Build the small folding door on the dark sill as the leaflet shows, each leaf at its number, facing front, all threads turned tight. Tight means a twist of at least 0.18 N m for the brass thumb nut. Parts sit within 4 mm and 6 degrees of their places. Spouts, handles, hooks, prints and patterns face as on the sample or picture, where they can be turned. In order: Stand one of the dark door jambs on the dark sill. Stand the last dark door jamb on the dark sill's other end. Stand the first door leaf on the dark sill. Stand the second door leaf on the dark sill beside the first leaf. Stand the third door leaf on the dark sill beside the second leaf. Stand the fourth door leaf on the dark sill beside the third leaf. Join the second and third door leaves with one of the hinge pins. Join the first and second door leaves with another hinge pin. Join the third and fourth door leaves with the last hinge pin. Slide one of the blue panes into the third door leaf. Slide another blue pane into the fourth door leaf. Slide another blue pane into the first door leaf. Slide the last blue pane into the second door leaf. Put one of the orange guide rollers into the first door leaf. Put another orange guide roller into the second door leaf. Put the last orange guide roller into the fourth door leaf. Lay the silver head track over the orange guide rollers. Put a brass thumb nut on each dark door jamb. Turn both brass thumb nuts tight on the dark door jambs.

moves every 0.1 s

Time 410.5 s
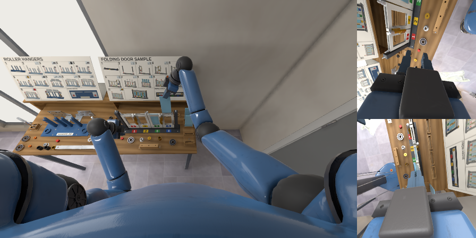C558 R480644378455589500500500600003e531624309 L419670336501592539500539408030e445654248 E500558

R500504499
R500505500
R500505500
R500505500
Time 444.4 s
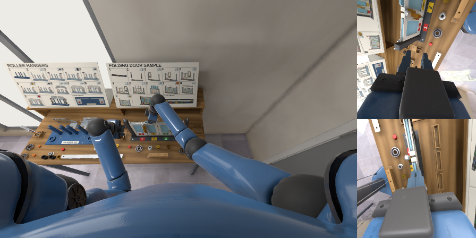C558 R452687361464593501500499600003e519632294 L419670336501592539500539408030e445654248 E500558

hold
hold
hold
hold
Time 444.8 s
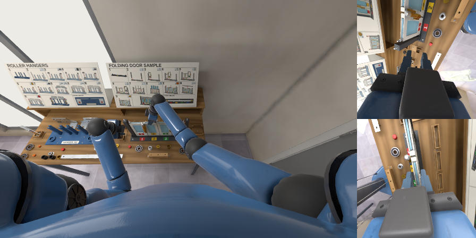C558 R452687361464593501500499600024e519632294 L419670336501592539500539408027e445654248 E500558

R500497500 L499501499
R500492500 L495504497499500500500
R501485499 L489510495498500500500
R502480499 L482517492496500500500
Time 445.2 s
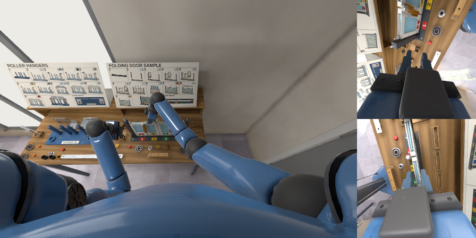C558 R452682360464593501500499600024e519632294 L415673335501593537500537407027e445654248 E500558

R507481499501500499500 L475523488495500500500
R515487497502501498500 L470528486494500500500
R526493495502501498500 L467531485494500500500
R537496493503500497500 L465532485493500501500
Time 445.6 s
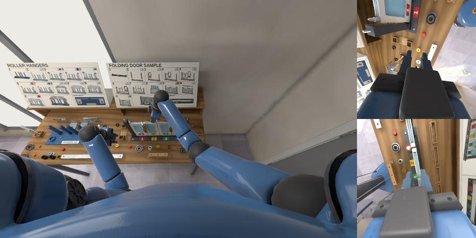C558 R461677359466594504501496600024e523635291 L402686329501596528500528404027e444654248 E500558

R545497492504500496500 L466531484493499501500
R549498491504501496500 L466531484493499501500
R551498490504501496500 L466532484493500501500
R551498490504501495500 L465532484493500501500
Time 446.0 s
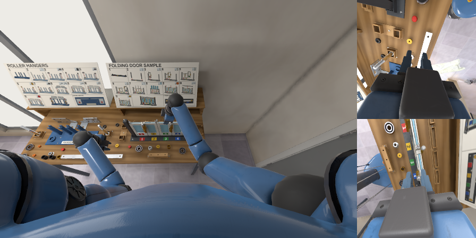C558 R482676355472595511502489599024e533644282 L386700322501598518500518402027e440654252 E500558

R551498490504501495500 L465531484493500500500
R551498490504500496500 L465531485493500500500
R551497490504500496500 L465531485493500501500
R551497491504501495500 L466531485494500501500
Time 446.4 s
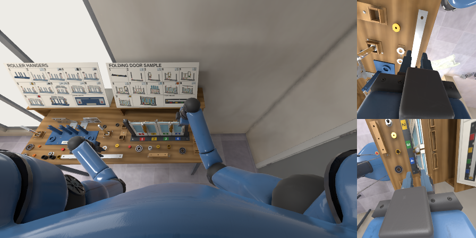C558 R505674350478596517502483598024e543649273 L371714315501600508500508400027e432652258 E500558

R552498491504501495500 L469529486494500501500
R552498491505501495500 L473524488494500501500
R552497490505501495500 L479518491496500501500
R551497490504501495500 L487511494498500501500
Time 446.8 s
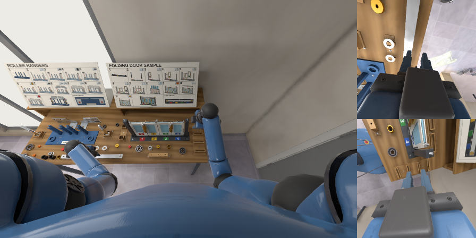C558 R528673346485596524502476597024e550652263 L361724310501600501500501400027e423650263 E500558

R552497491504501495500 L493506496
R552497491504501496500
R552497491505501496500
R551497491505501495500 L501499500499500500500
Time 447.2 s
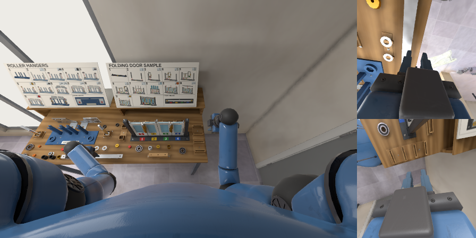C558 R550671342491595531502469595024e553654254 L359725310500600500500500400027e422649263 E500558

R551497490504501495500
R551497491504501495500
R547497492504501495500
R541497493504500496500 L500500500
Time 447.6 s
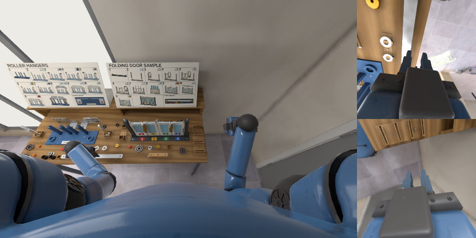C558 R571670337498593537501463593024e554654249 L359725310500600500500500400027e422649263 E500558

R532498494503500497500
R521499496502501498500
R511499499
R504499500500500499500
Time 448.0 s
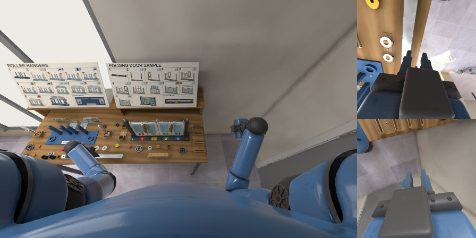C558 R579670336500592539500461592024e554654248 L359725310500600500500500400027e422649264 E500558

hold
R500500500
hold
B501502500
B501506500
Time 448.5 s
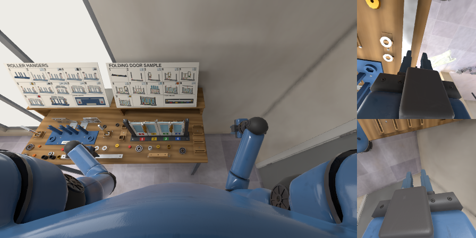C558 R579670336500592539500461592024e554654248 L359725310500600500500500400027e422649264 E500558

B501512500
B501519500
B502525500
B503531500
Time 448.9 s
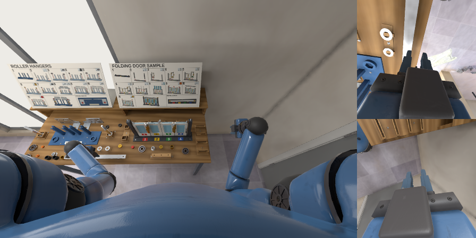C558 R579670336500592539500461592024e553654248 L359725310500600500500500400027e421649264 E500558

B504536500
B504540500
B504544500
B504548500
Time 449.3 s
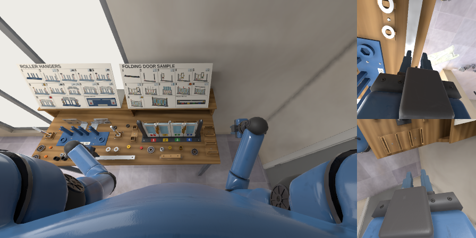C558 R579670336500592539500461592024e554654247 L359725310500600500500500400027e422649263 E500558

B505552500
B505555500
B505557500
B505559500
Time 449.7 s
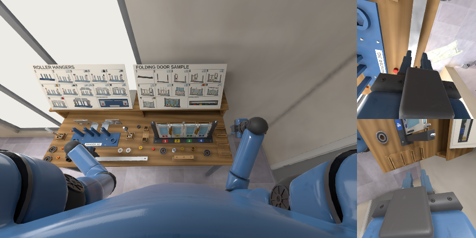C558 R579670336500592539500461592024e551654248 L359725310500600500500500400027e418649264 E500558

B506560500
B506560500
B505559500
B505558500
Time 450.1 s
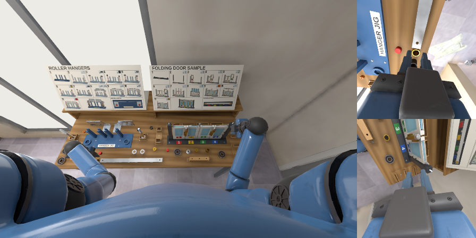C558 R579670336500592539500461592024e551654248 L359725310500600500500500400027e419649264 E500558

B505556500
B505554500
B505551500
B504547500
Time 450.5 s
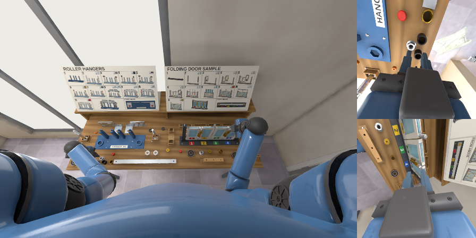C558 R579670336500592539500461592024e555654248 L360725310500600500500500400027e422649264 E500558

B504543500
B504539500
B503534500
B502528500
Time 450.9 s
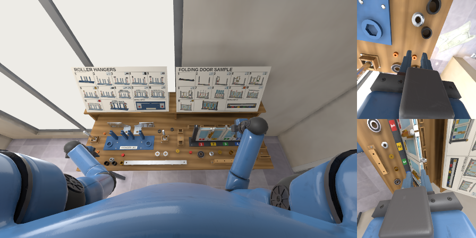C558 R580670336500592539500461592024e555654247 L360726310500600500500500400027e423649263 E500558

B502522500
B502516500
B501510500
hold
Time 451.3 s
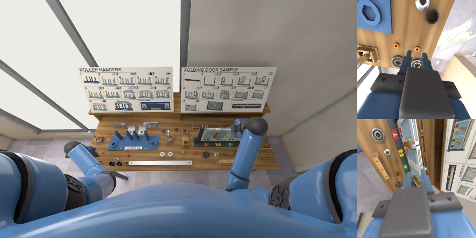C558 R580669336500592539500461592024e555654248 L360726310500600500500500400027e423649263 E500558

hold
hold
hold
hold
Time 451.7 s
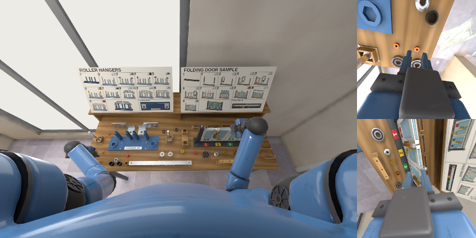C558 R579670336500592539500461592024e553654248 L359725310500600500500500400027e421649264 E500558

hold
hold
hold
hold
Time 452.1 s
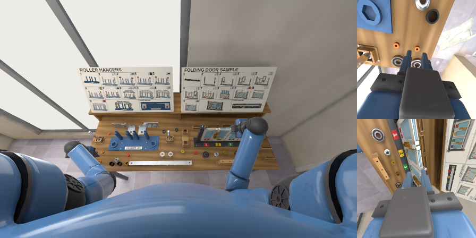C558 R579670336500592539500461592024e555654248 L359725310500600500500500400027e422649263 E500558

hold
hold
hold
L501500500
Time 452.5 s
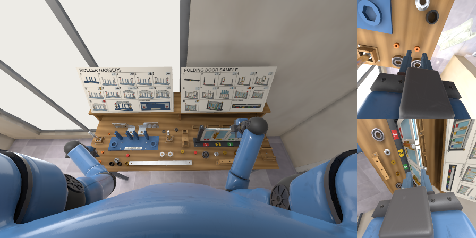C558 R579670336500592539500461592024e554654248 L359725310500600500500500400027e422649264 E500558

hold
hold
hold
L500504499
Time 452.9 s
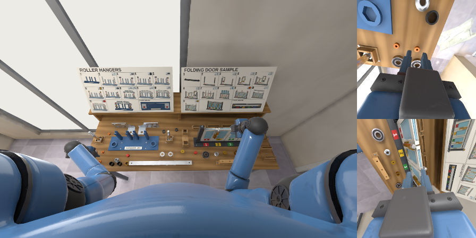C558 R579670336500592539500461592024e554654248 L360725310500600500500500400027e422650263 E500558

L500509499
L500515499
L500521498
L501523498
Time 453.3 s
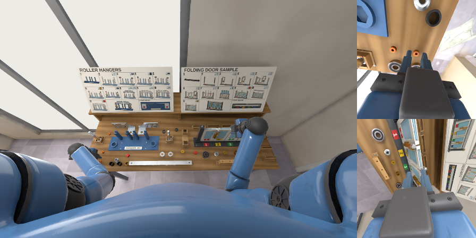C558 R579670336500592539500461592024e554654248 L360733309500600499500499400027e421649264 E500558

L500522500
L500517500
L500511500
L500505500
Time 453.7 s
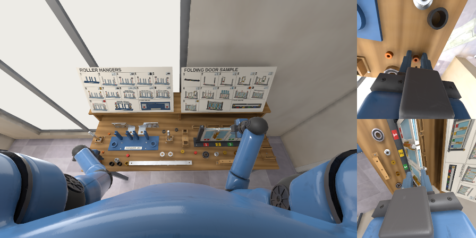C558 R579670336500592539500461592024e554654248 L360740309500600500500500400027e418648266 E500558

hold
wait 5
L500499500500500500473
hold
hold
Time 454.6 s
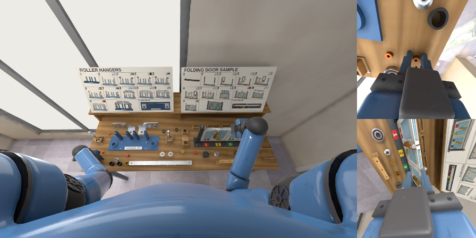C558 R579670336500592539500461592024e554654248 L360740309500600500500500400027e418648266 E500558

L500500500
hold
hold
hold
hold
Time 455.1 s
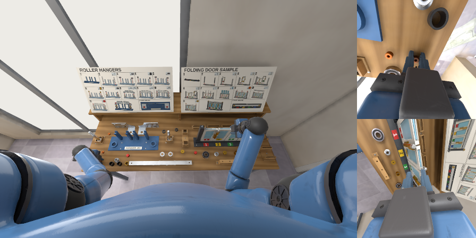C558 R579670336500592539500461592024e554654248 L360740309500600500500500400017e418648266 E500558

L500497500
L500491500
L500482500
L500471499
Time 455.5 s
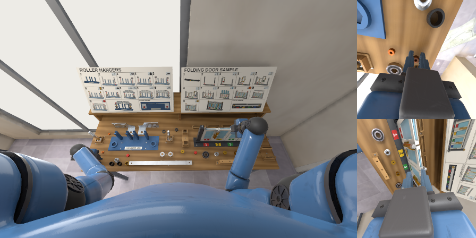C558 R579670336500592539500461592024e554654248 L360734309500600500500500400017e420648265 E500558

L501467499
L502470500
L507477501
L515485503
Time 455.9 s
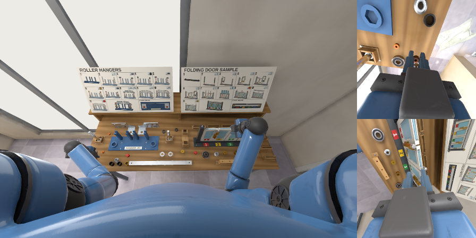C558 R579670336500592539500461592024e554654248 L362722310500600500500500400017e424650262 E500558

L526489506
L538488508
L546487509
L549487510
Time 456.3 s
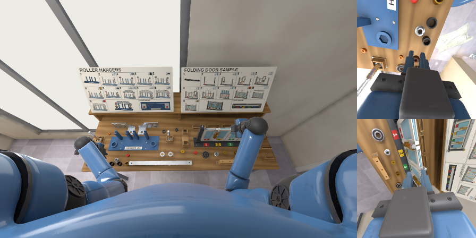C558 R579670336500592539500461592024e554654248 L379717313499600500500500400017e434653257 E500558

L550486510501500499500
L550486510
L551486511
L551486511
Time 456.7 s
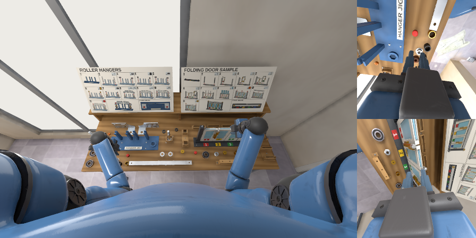C558 R579670336500592539500461592024e554654248 L399711317500600500500500400017e443654250 E500558

L550487511
L551487511
L551486511
L551486511
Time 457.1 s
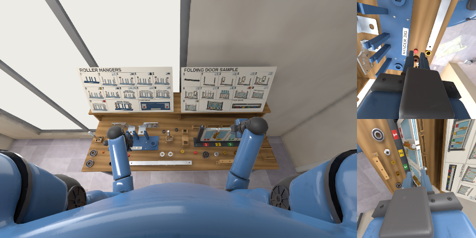C558 R579670336500592539500461592024e554654248 L424704322500600500500500400017e446654245 E500558

L551486511
L551486511
L551486512
L551486512
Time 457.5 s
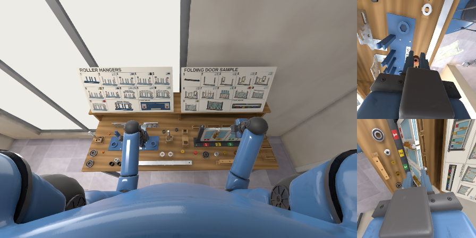C558 R579670336500592539500461592024e554654248 L446698326500600500500500400017e445654247 E500558

L551486512
L551486512
L552486512
L552485512
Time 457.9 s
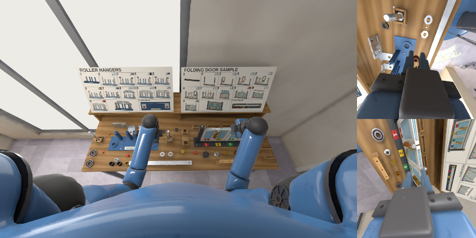C558 R579670336500592539500461592024e554654248 L468692331500600501500501400017e447654254 E500558

L551485512
L551486512
L551486511
L552485511501500499500
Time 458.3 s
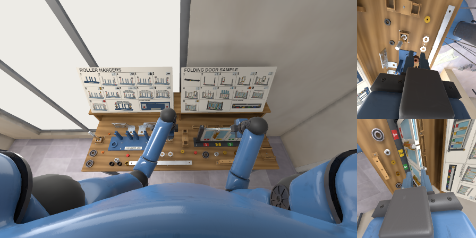C558 R579670336500592539500461592024e554654248 L491686335500600501500501400017e455652266 E500558

L551485512
L551486511501500499500
L551486511500500499500
L550486510499500500500
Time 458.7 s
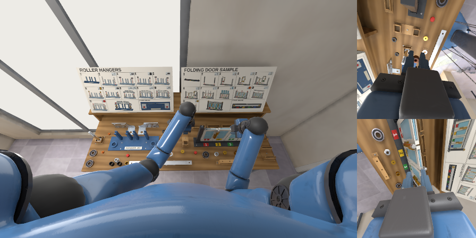C558 R579670336500592539500461592024e554654248 L513680340500600501500501400017e467646276 E500558

L550485510
L550485510
L548486510
L545487509
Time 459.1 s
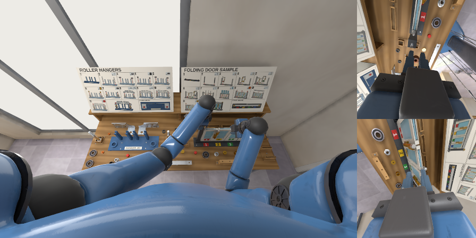C558 R579670336500592539500461592024e554654248 L535674344500600500500500400017e481637286 E500558

L537490508
L526494506
L516502503
L507511502
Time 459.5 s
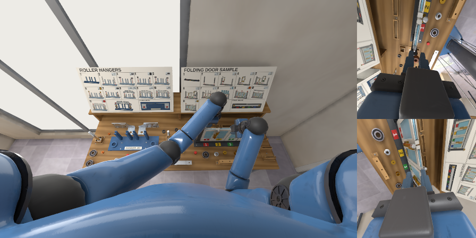C558 R579670336500592539500461592024e554654248 L546673346500600501500501400017e490629290 E500558

L501515502
L497513503
L497509503
hold
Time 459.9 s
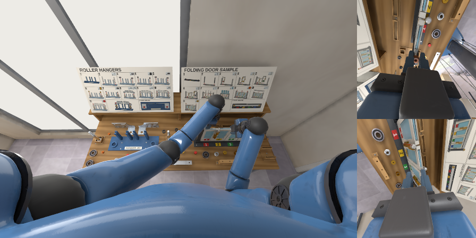C558 R579670336500592539500461592024e554654248 L545678348500600501500501400017e489629291 E500558

hold
hold
hold
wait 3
L500501500499500500500
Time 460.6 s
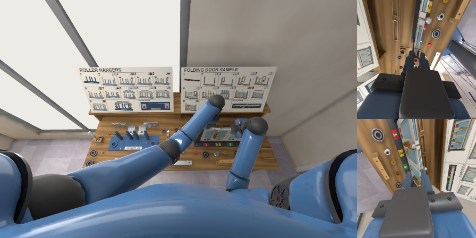C558 R579670336500592539500461592024e554654248 L545678348500600500500500400017e489629291 E500558

L499503500
L499504500
L500504500
L500504500
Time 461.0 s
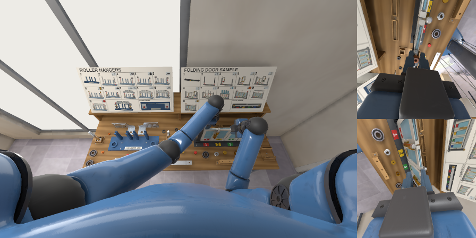C558 R579670336500592539500461592024e554654248 L545680348500600500500500400017e489629291 E500558

L500505500
L500505500
L500504500
L500504500
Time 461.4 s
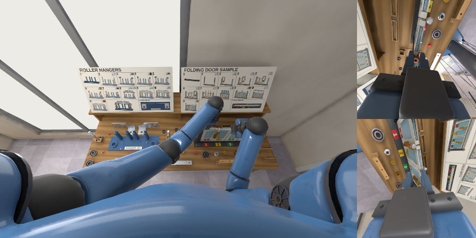C558 R579670336500592539500461592024e554654248 L545682348500600500500500400017e489629291 E500558

L499505499
L499505499
L500505500
L500504500
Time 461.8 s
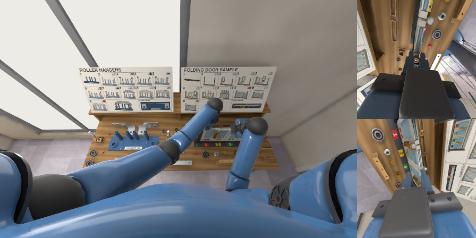C558 R579670336500592539500461592024e554654248 L545684348500600500500500400017e489630291 E500558

L500503500
L500503500
hold
hold
R500500500500500500504 L499501500500500501510
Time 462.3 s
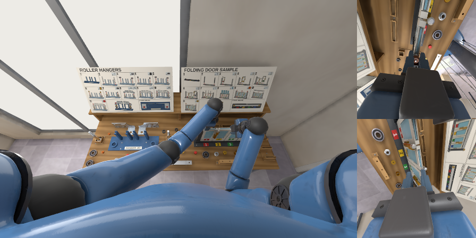C558 R579670336500592539500461592024e554654248 L545685348500600500500500400017e489629291 E500558

L499501500500500501509
hold
hold
L500497500
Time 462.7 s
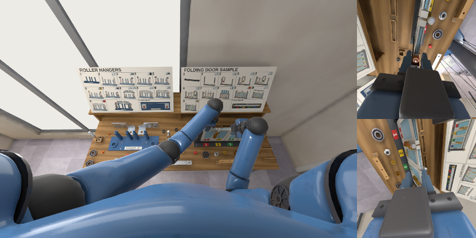C558 R579670336500592539500461592028e554654247 L545685348499600500500500400026e489629291 E500558

L500491499
L500483500
L500476500
R497501500 L498476500501501500500
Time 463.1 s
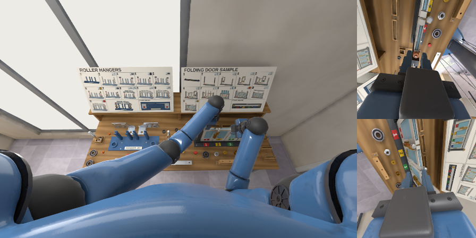C558 R579670336500592539500461592028e554654248 L545679348499600500500500400026e490629291 E500558

R493503499499500500500 L494482500
R485507498 L484489498502501500500
R475511497498500500500 L473494497503502500500
R465515495497500500500 L462497496503502500500
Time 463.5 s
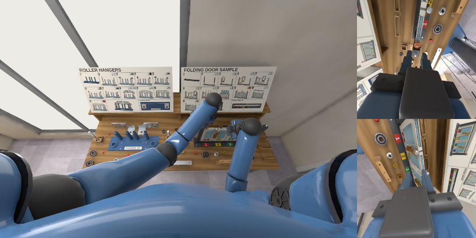C558 R573673335500593537500463593028e553654245 L538673347500600503498503400026e485633288 E500558

R458518494496500500500 L454497495503502501500
R454520494495500500500 L449497495505502500500
R454521495496500500500 L449497495507502499500
R455521495496500500500 L449497495507502499500
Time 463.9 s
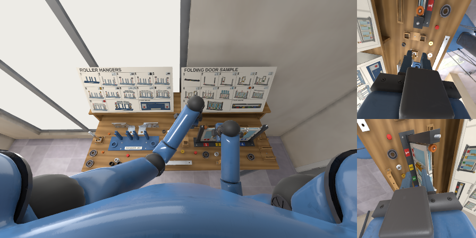C558 R554682333501595531500469595028e553654240 L517672345501599511495511401026e472644280 E500558

R455521494495500501500 L449496496507503500500
R454521494495500501500 L449496496506503501500
R454521494496499501500 L449497495505502502500
R454521494496499501500 L448497495505502502500
